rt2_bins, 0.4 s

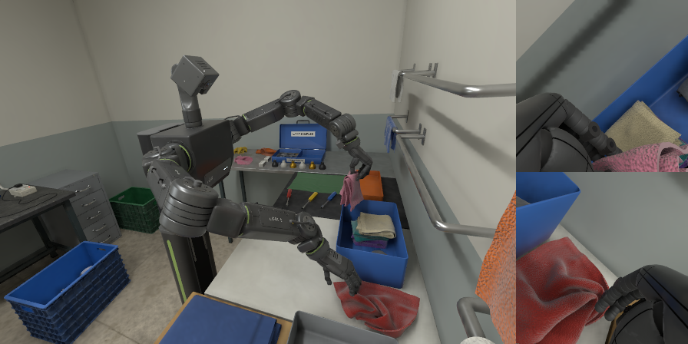R 595 -199 902, 5 0 -100, 100 0 5, 45, tips 12 11 105, 18 68 105, 3 68 106, -10 68 102, -23 70 91. L 622 159 1063, -19 0 -98, -98 0 19, 5, tips 8 -23 105, 21 -39 105, 4 -42 106, -11 -40 103, -23 -40 91. Base. Camera 618 -715 1447, -38 84 -38, 92 38 -9

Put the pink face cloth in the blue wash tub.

0 128 128 128 128 128 128 112 128 128 128 128 128 128 128 128 128 128 128 128 128 128 128 136 129 108 128 143 127 255 128 128 128 128 128 128 128 128 128 128 128 128 128 128 128 128 128 128
